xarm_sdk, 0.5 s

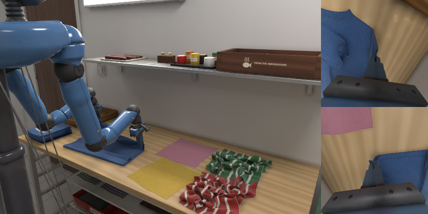R 555 -183 52, 26 1 -97, -96 -3 -26, 4. L 567 165 108, 26 1 -97, 97 3 26, 4. Base. Camera -579 -1052 724, 80 51 -30, 53 -85 -2
right.set_servo_cartesian([555.2, -183.2, 51.8, -164.9, 0.1, -88.3])
right.set_gripper_position(33)
left.set_servo_cartesian([567.1, 165.0, 108.0, 165.1, 0.0, 91.5])
left.set_gripper_position(33)
base.move(0.0, 0.0, 0.0)

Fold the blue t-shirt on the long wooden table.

right.set_servo_cartesian([531.8, -183.8, 51.6, -153.9, -0.1, -88.3])
right.set_gripper_position(11)
left.set_servo_cartesian([495.8, 162.6, 104.0, 154.2, -0.1, 91.5])
left.set_gripper_position(11)
base.move(0.1, 0.0, 0.0)
